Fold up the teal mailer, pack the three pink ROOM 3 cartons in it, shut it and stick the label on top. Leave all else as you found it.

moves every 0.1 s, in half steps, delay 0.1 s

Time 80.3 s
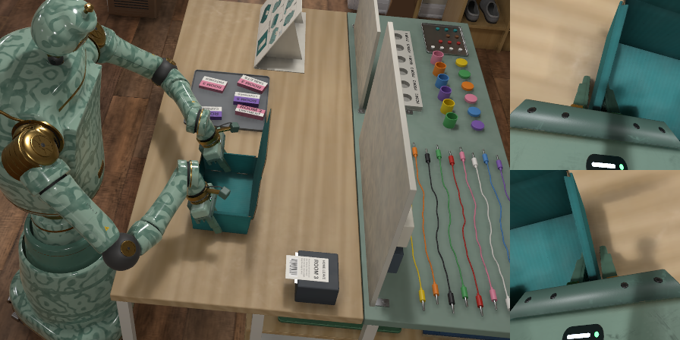C546 R503866539542590490489494401019e444821482 L508866601543590504495506400019e453822663

R501524490494500500500 L502524510
R501524490
hold
hold
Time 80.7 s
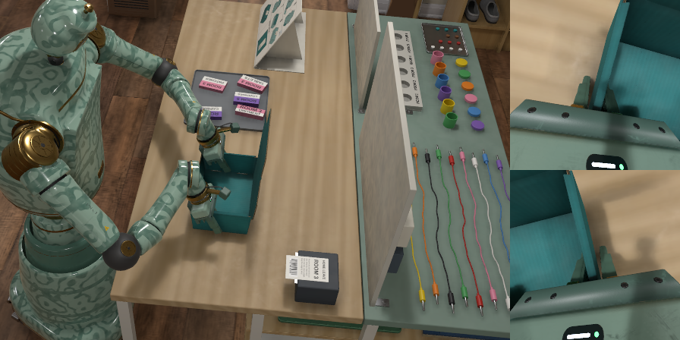C546 R503866539541591489489493401019e445821482 L508867601542591504495507400019e453823663

R501522493495500496503 L502522507502500494503
R502522494497500495500 L502522504501500493500
R501522496497500492500 L502522504501500493500
R501524496 L500522503502500491500
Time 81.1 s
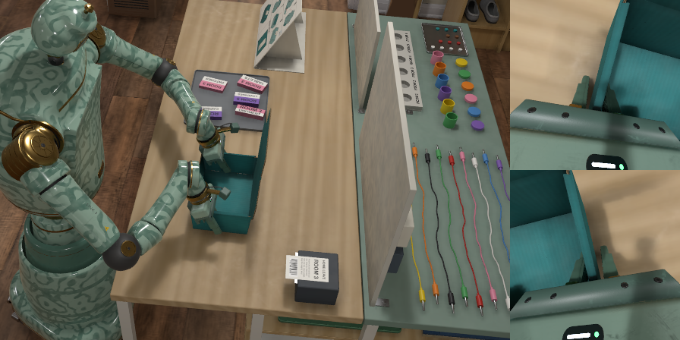C546 R503866539542590489489493401022e444821482 L508867601542590504495507400022e453823663

R501526496497500492500 L500524503
hold
L500526503
hold
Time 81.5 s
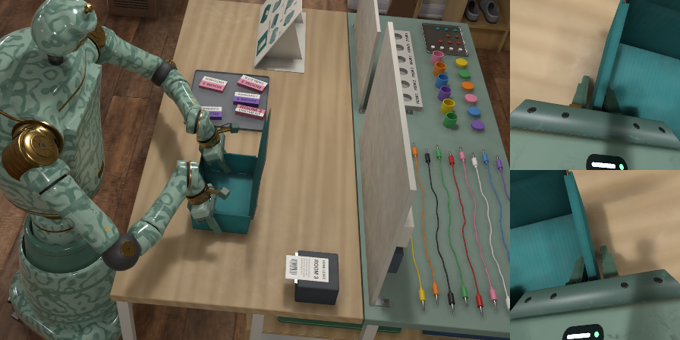C546 R503866539542590489489493401022e444821482 L508867601543590504495507400022e453823663

R500526497
hold
hold
hold
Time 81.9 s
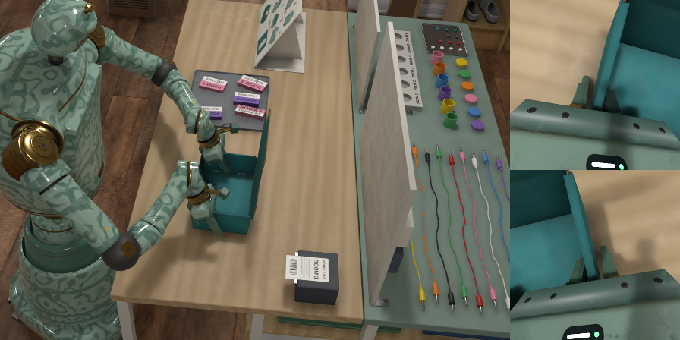C546 R503866539542590489489493401022e444821482 L508867601543590504495507400022e453823663

hold
L500524503499500492500
hold
hold
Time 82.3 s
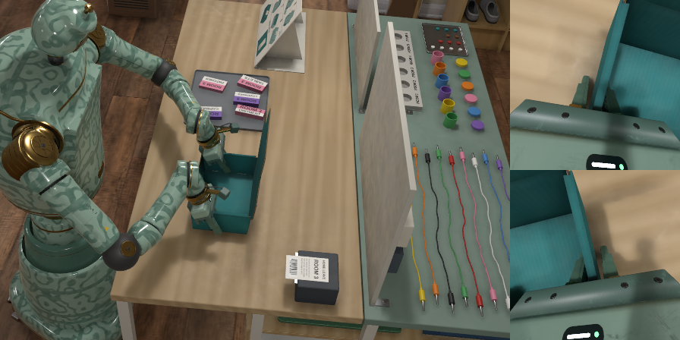C546 R503867539542590489489493401022e444821482 L508867601543590504495507400022e453823663

hold
hold
hold
hold
